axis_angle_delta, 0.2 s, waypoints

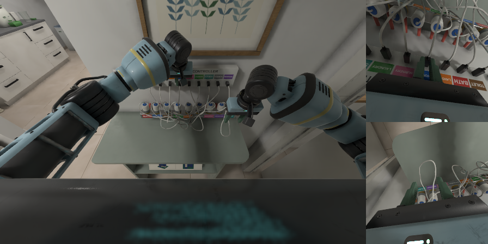R 446 -213 209, 20 1 -98, -1 100 0, 50. L 639 17 261, 41 0 -91, 0 100 0, 13. Base. Head 0 51. Camera 108 0 604, 63 0 -77, 0 -100 0

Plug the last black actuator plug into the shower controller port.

right position: -1.6 -3.8 0.0; rotation: -0.25 -0.07 -0.97 0.1; gripper: 8.8
left position: 0.0 0.0 0.0; rotation: -0.71 0.04 -0.70 0.2; gripper: 2.8
base: 0.0 0.0 0.0
head: 0.0 -0.1
